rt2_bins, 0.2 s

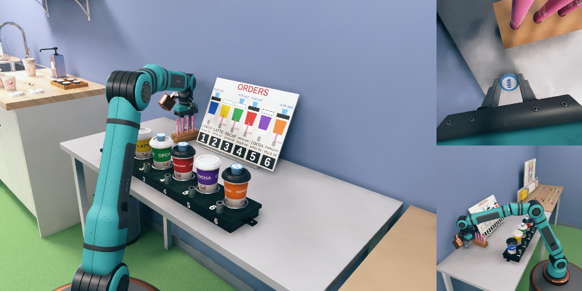R 545 650 19, 1 0 -100, -95 -31 -1, 36. Base. Camera 60 -871 572, 37 85 -37, 92 -39 2

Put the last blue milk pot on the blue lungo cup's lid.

0 128 128 141 128 128 128 179 128 128 128
